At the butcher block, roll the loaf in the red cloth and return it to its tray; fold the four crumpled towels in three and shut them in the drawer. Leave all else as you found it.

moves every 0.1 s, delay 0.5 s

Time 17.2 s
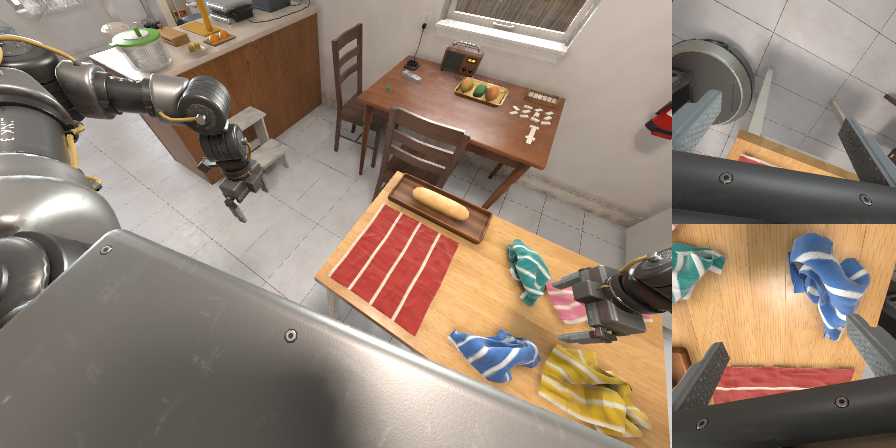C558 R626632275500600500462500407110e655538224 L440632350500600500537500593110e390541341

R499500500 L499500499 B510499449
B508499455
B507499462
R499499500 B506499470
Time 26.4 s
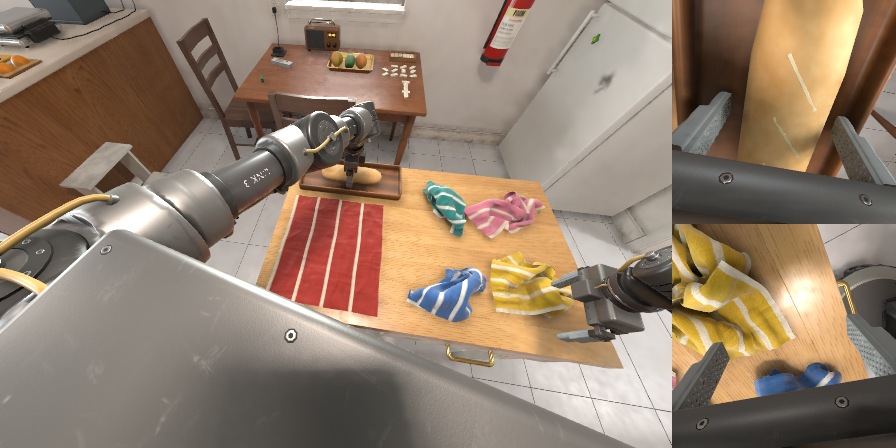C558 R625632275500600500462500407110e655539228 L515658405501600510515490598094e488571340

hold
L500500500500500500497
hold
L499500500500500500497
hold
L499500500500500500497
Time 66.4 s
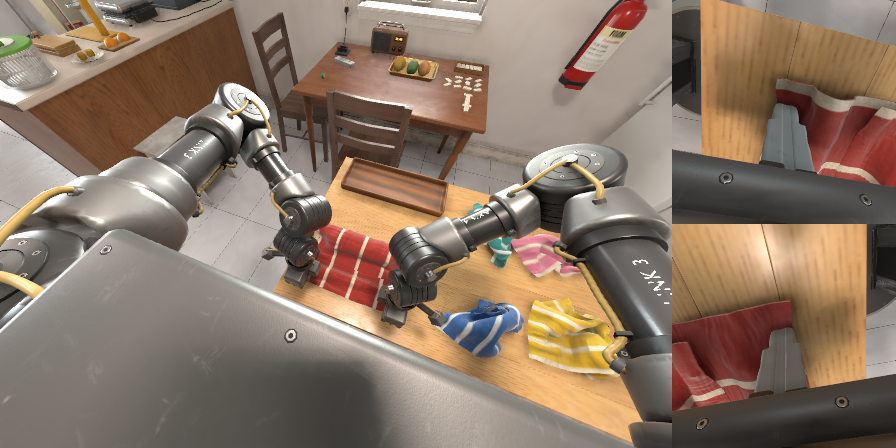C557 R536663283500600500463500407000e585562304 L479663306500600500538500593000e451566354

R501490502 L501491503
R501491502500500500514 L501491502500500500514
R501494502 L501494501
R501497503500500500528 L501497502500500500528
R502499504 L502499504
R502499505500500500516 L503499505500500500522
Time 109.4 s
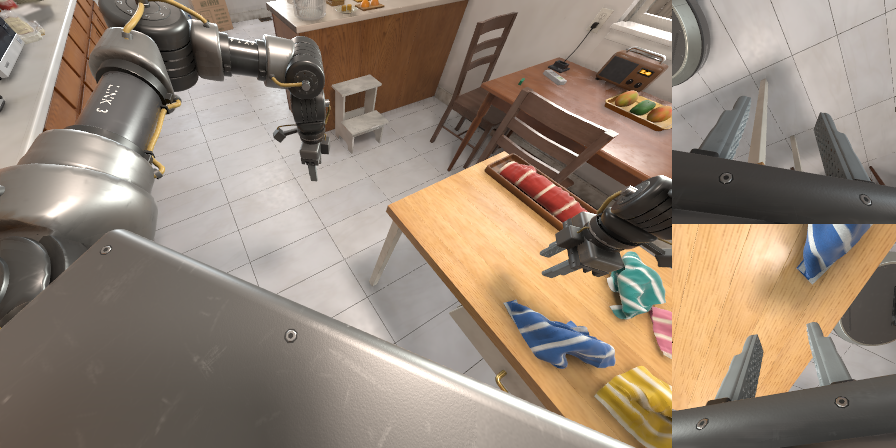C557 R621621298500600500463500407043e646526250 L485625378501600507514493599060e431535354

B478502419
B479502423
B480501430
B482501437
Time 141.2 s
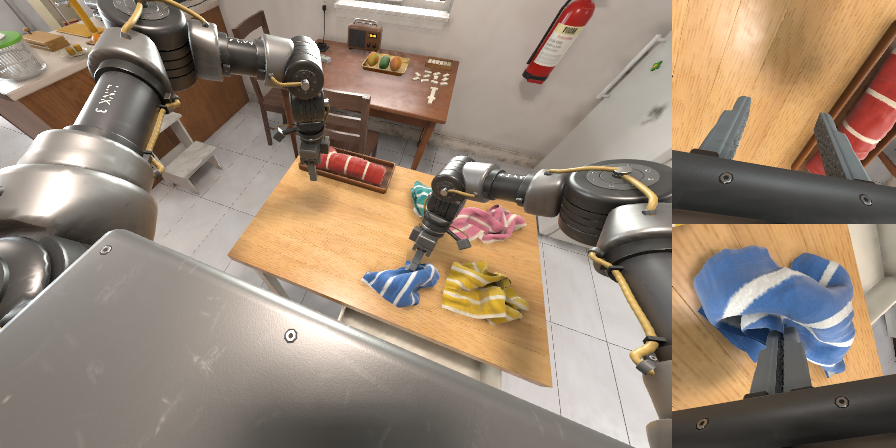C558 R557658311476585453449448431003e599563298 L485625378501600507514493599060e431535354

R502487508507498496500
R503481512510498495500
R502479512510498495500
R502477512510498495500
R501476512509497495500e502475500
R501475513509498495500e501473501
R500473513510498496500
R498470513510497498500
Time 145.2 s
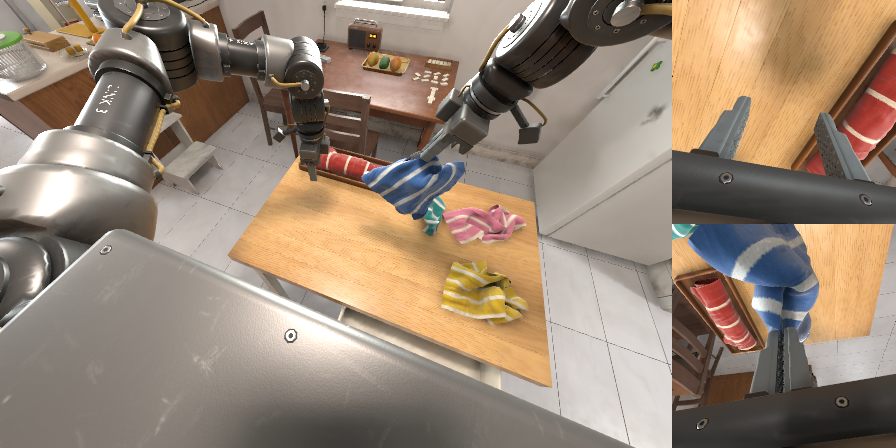C558 R546578340472594521461508408003e611510284 L485625378501600507514493599060e431535354

hold
hold
hold
L503495496498502495497
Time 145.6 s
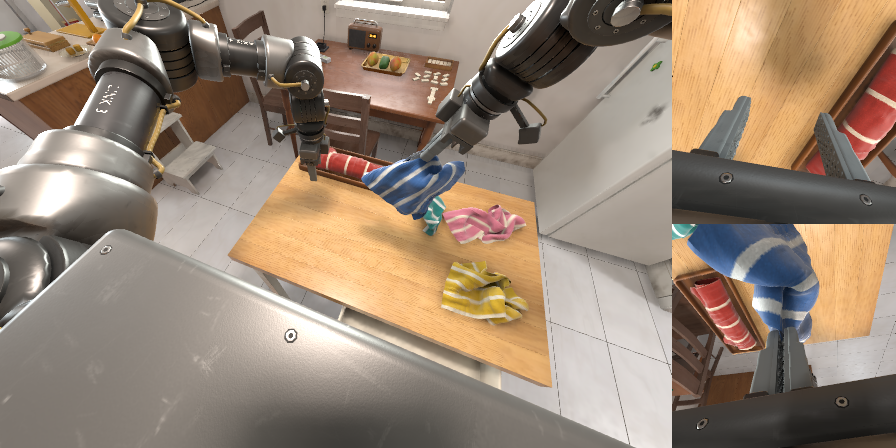C558 R546578340472594521461508408003e611510284 L485625378501600507514493599060e431535354

L507490492497503490500
L508486490495504486500
L508485490495504486496
L508485490495504486500
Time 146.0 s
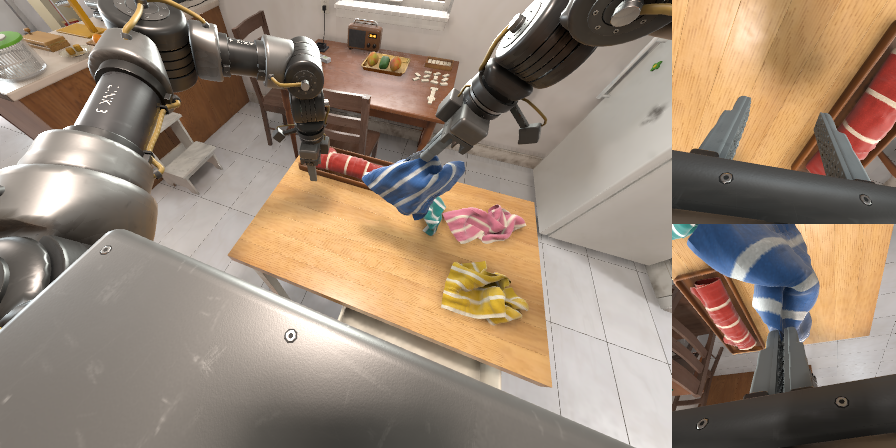C558 R546578340472594521461508408003e611510284 L485625378501600507514493599060e431535354

L509486490495504486500
L509486489495504486500
L509485490495504486495
L508485489495505486500
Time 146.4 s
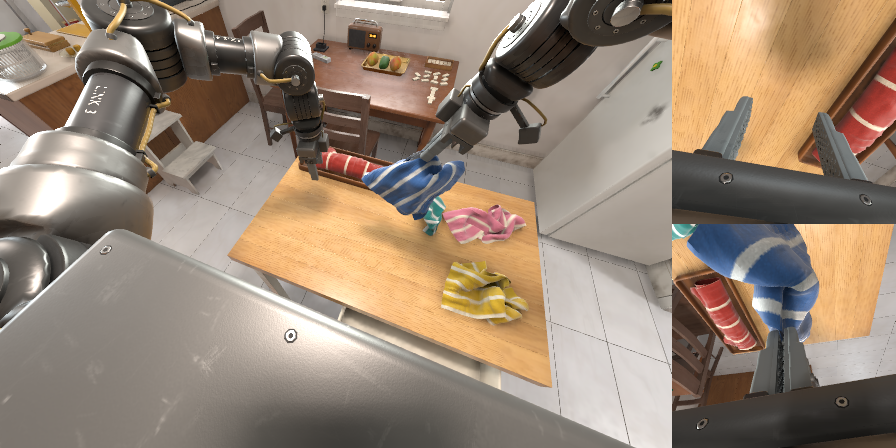C558 R546578340472594521461508408003e611510284 L487622376511599503517495598057e424535353

L508485489495505486500
L508485489495505485500
L508484489495504485496
L508484490495504486500
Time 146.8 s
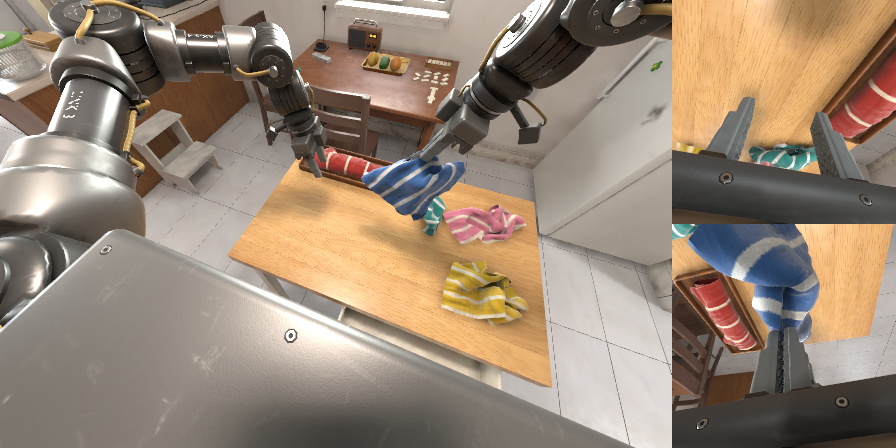C558 R546578340472594521461508408003e611510284 L490616372529596496521498598053e415536351

L508484490495504486500e485504493
L508484490495504486500e484507494
L508484489495504486496e485508494
L508484489495504486500
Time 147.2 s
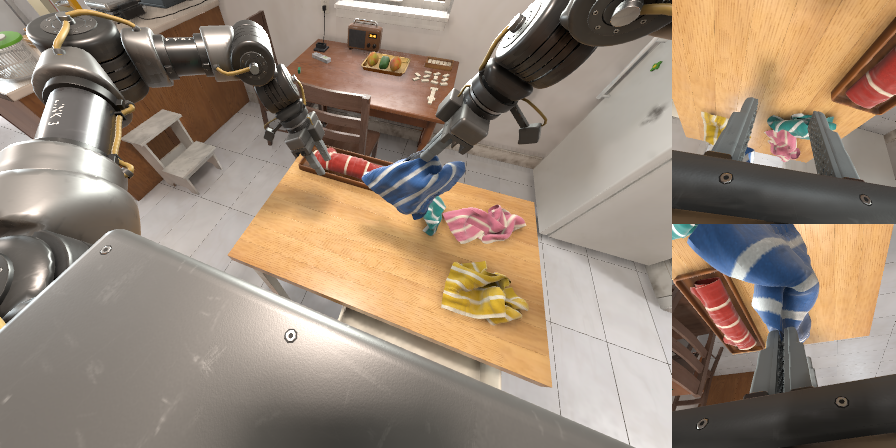C558 R546578340472594521461508408003e611510284 L494610367548587486528500596044e405540348

R500500500 L507485490495504487500
L504490494497503491500
L502495497
hold
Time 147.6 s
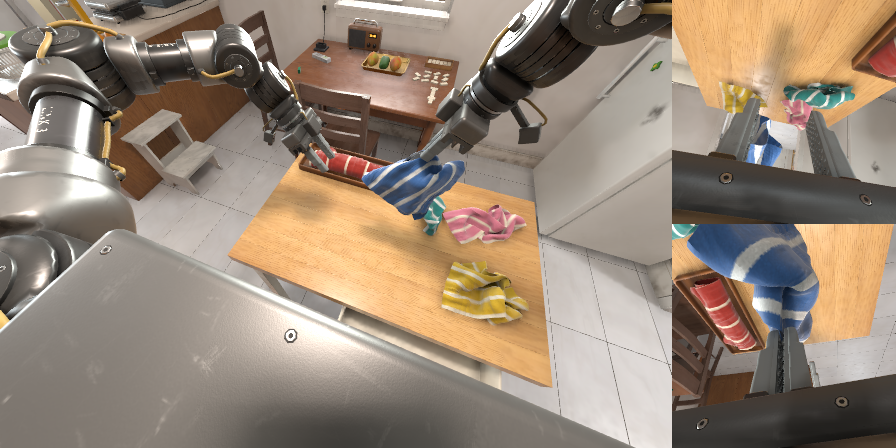C558 R546578340472594521461508408003e611510284 L496604364560577479532500595044e400542346

hold
hold
hold
hold
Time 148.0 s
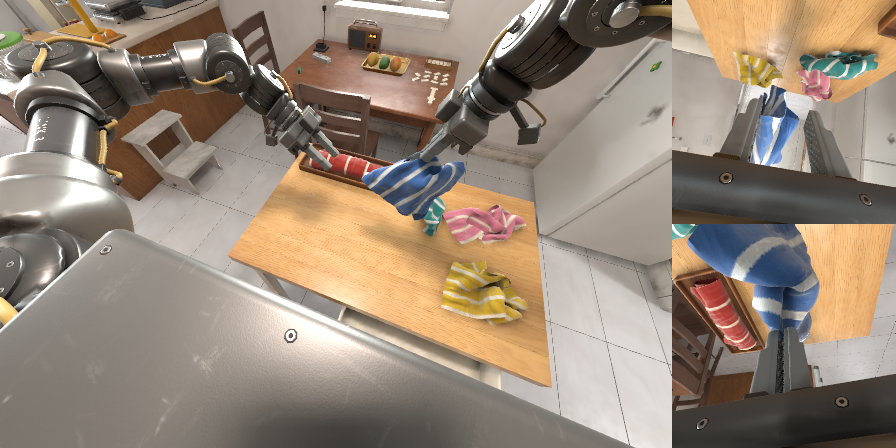C558 R546578340472594521461508408003e611510284 L499599360570565472537500593040e396545344

hold
hold
hold
hold
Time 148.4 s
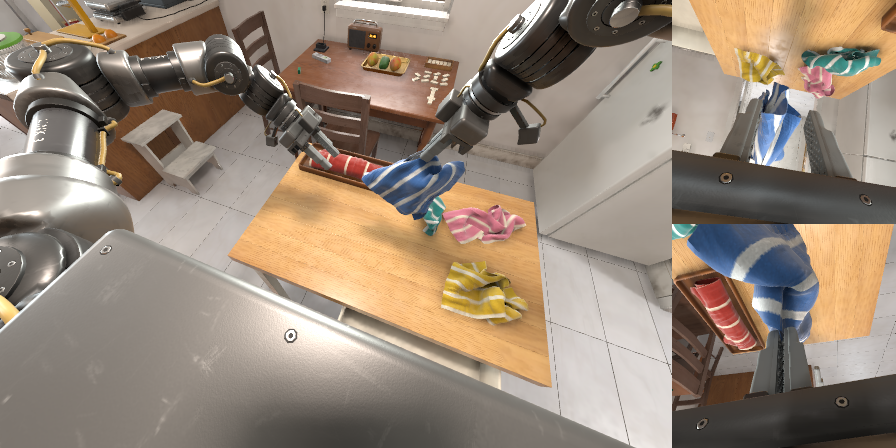C558 R546578340472594521461508408003e611510284 L499599360571565472537500593040e396546344

hold
hold
hold
hold
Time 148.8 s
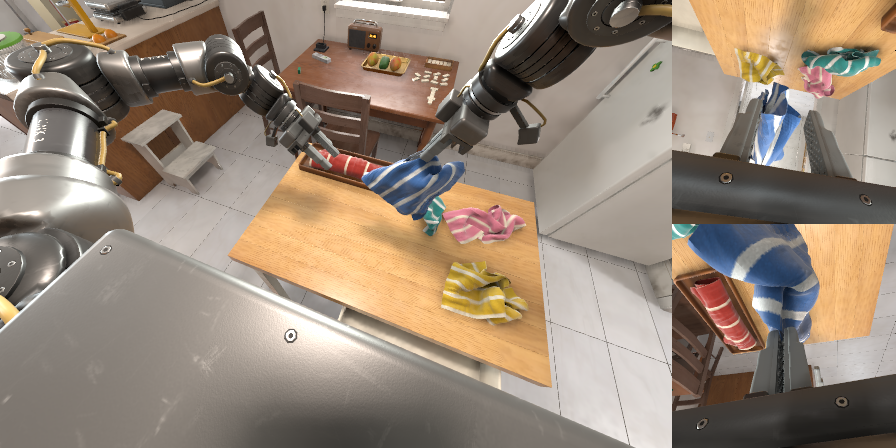C558 R546578340472594521461508408003e611510284 L499599360571565472537500593040e396546344

hold
hold
hold
hold
hold
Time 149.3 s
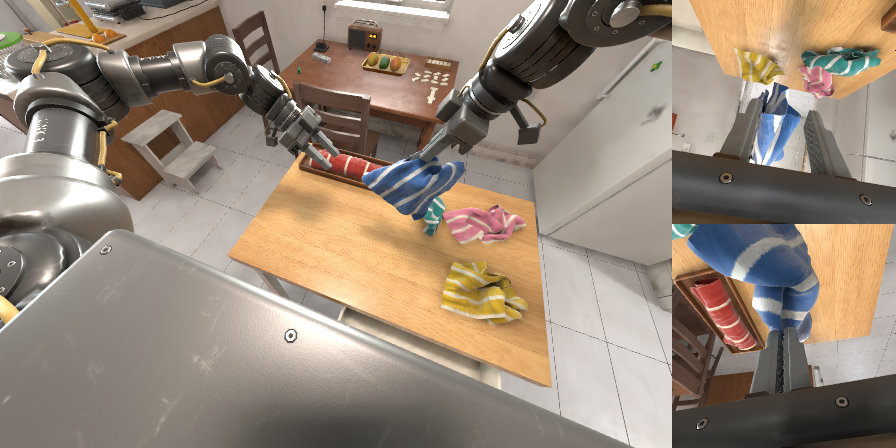C558 R546578340472594521461508408003e611510284 L499599360571565472537500593040e396546344

L505503499498500496497
L509506497497500493495
L511508497496500490500
L511508497496500490500
L511508497496500490500
L511508497496500490496
L511507497496500490500
L511508496496500490497
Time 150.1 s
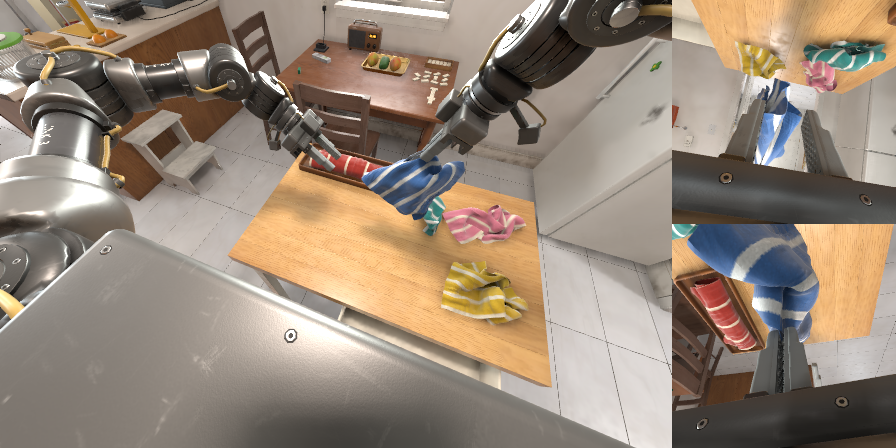C558 R546578340472594521461508408003e611510284 L501601360574560470537500593035e396548344

L511507497497500490500
L511508497496500490500
L511508497496500490500
L511508497496499490496
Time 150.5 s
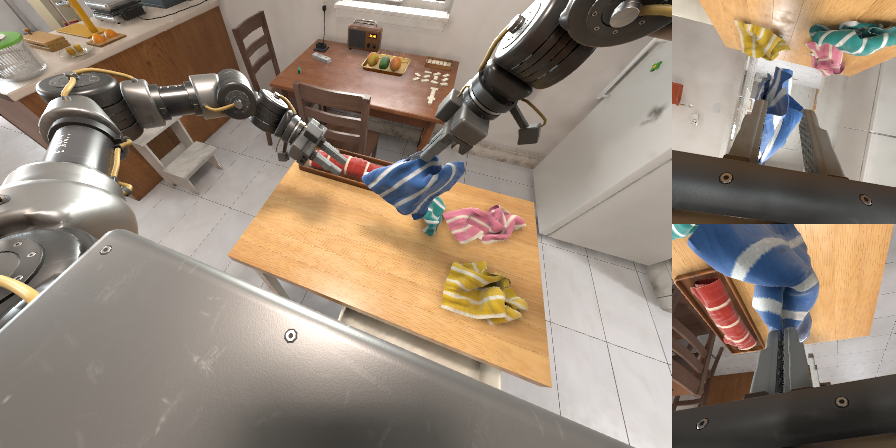C558 R546578340472594521461508408003e611510284 L506604359582546466538500593031e396557344

L510507497496499490500
L509507497496500491500
L506504498498500494500
L503502499
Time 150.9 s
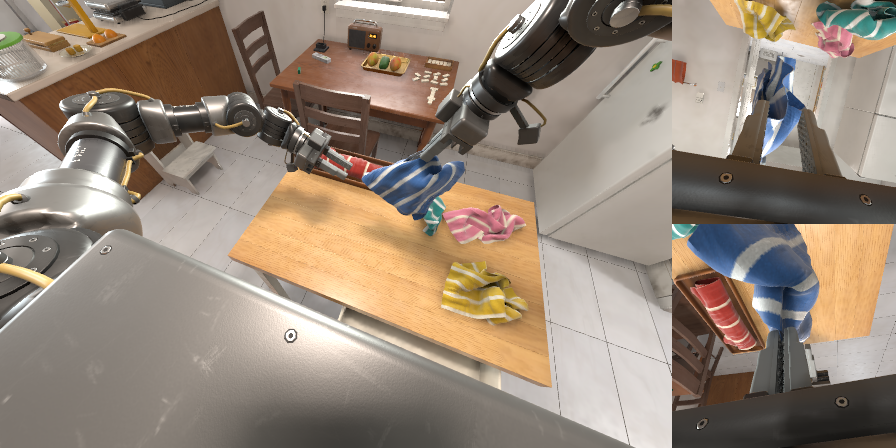C558 R546578340472594521461508408003e611510284 L510607358587533464538500593028e398565343

hold
hold
hold
hold
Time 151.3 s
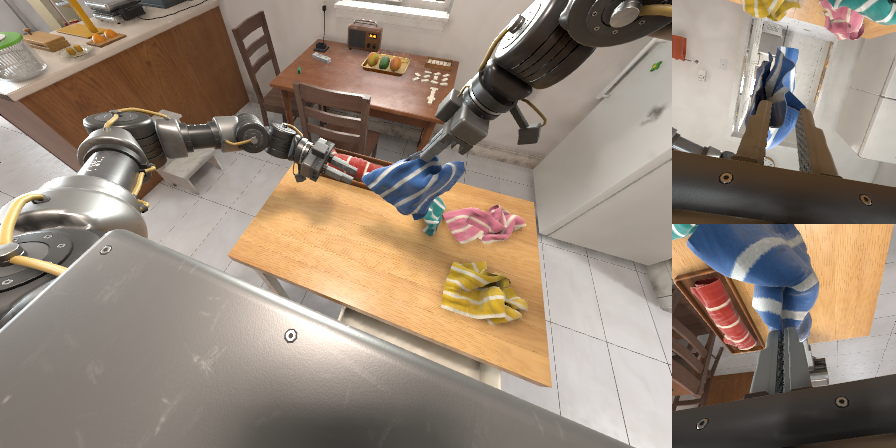C558 R546578340472594521461508408003e611510284 L513609357590522463538500593024e399571343

hold
hold
hold
hold
hold
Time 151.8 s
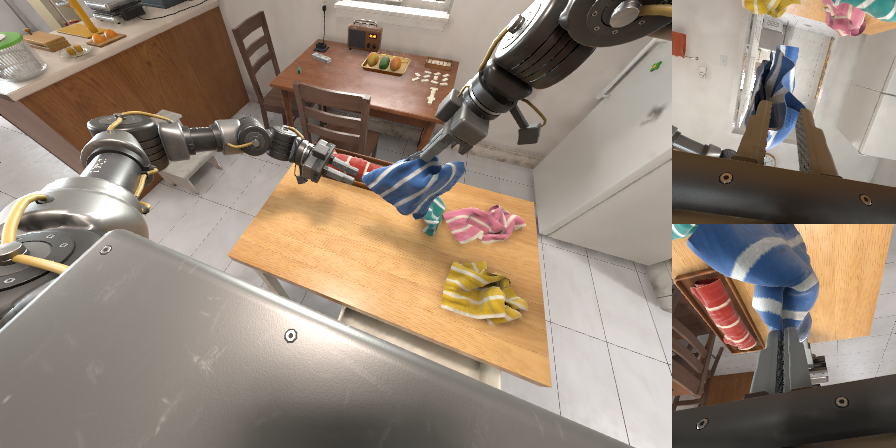C558 R546578340472594521461508408003e611510284 L513610357591521464537500593024e399572342

hold
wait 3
L505499497500500499500
L510497495499500498500
L513497494
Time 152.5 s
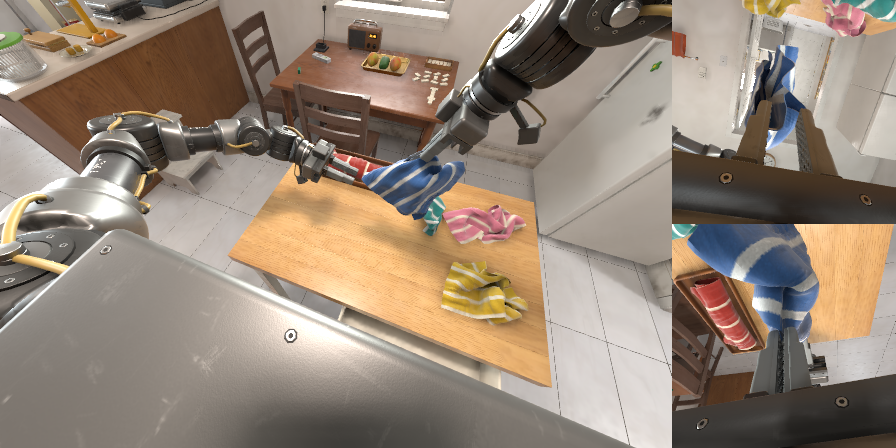C558 R546578340472594521461508408003e611510284 L513610357591521464537500593024e399572342

L513497495499500498500
L512498495
L511499494
L511499494500500499500e506501503
L511500494e508502504
